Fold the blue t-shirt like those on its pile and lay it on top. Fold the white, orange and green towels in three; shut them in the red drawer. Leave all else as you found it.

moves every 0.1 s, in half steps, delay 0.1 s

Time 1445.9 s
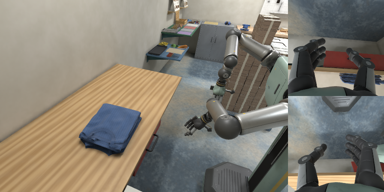C533 R634670492500600500463500407052t500465645i523534647m500534647r477534647e663568552 L583705457451585521462500408057t500538645i523463647m500463647r477463646e593619377

Rt500499500i500501500m500501500r500501500 L525472492495500491500t500502500i500499500m500499500r500499500e490466515
Rt500495500i500504500m500504500r500504500 L523472493495500491500t500505500i500496500m500496500r500496500e488452521
Rt500499500i500501500m500501500r500501500 L520472491495498491500t500502500i500499500m500499500r500499500e489450517
Rt500495500i500504500m500504500r500504500 L520470491496498489500t500505500i500496500m500496500r500496500e493448512
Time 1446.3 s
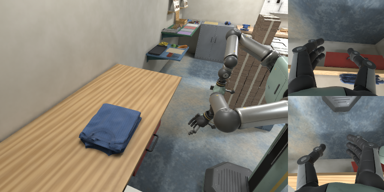C533 R634671492500600500463500407058t500462645i523537647m500537647r477537647e663568552 L588699455457589518462500408064t500541645i523460647m500460647r477460646e591612379

Rt500499500i500501500m500501500r500501500 L520468491496500489500t500502500i500499500m500499500r500499500e494442511
Rt500495500i500504500m500504500r500505500 L519470492496500492500t500504500i500495500m500495500r500495500e494446511
Rt500499500i500501500m500501500r500502500 L518468494496500492500t500501500i500498500m500498500r500498500e497444513
Rt500495500i500505500m500505500r500505500 L518468494495500491500t500504500i500495500m500495500r500495500e501446508
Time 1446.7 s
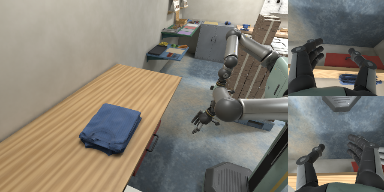C533 R634670492500600500463500407063t500459645i523540647m500540647r477540647e663568552 L592693453463592515462500407070t500544645i523457647m500457647r477457647e590600382

Rt500493500i500507500m500507500r500507500 L518470494495500491500t500507500i500493500m500493500r500493500e502452507
Rt500490500i500510500m500510500r500510500 L511480496t500510500i500490500m500490500r500490500e502470504
Rt500488500i500511500m500511500r500511500 Lt500512500i500489500m500489500r500489500e502488501
Rt500488500i500512500m500512500r500511500 Lt500513500i500489500m500489500r500489500
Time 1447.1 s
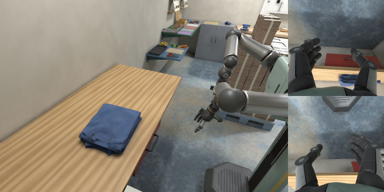C533 R634670492500600500463500407078t500452645i523547647m500547647r477548647e663568552 L595688452468594513462500407085t500551645i523449647m500449647r477449647e590590384

Rt500487500i500512500m500512500r500511500 Lt500513500i500489500m500489500r500489500
Rt500486499i500512499m500512499r500512499 Lt500512500i500488500m500488500r500488500
Rt500487499i500512499m500512499r500512499 Lt500510500i500488499m500488499r500489500
Rt500487500i500511500m500512500r500511500 Lt500510500i500491500m500491500r500492500
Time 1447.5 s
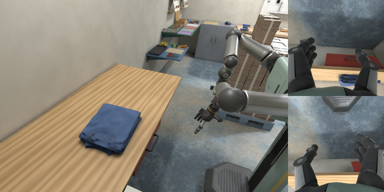C533 R634670492500600500463500407107t500437645i523562647m500562647r477562647e663568552 L595688452468594513462500407113t500565645i523435647m500435647r477435647e590589384

Rt500492501m500510500 Li500493500m500493500r500493500
Ri500506500m500506500r500507500 Lt500506500
Rt500496500r500504500 Li500499500
hold
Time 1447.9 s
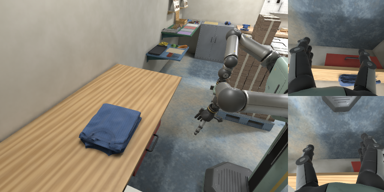C533 R634670492500600500463500407126t500428646i523573647m500574647r477573647e663568552 L595688452468594513462500407126t500574645i523426647m500426647r477426647e590590384

Rt500497499i500501500
hold
hold
hold
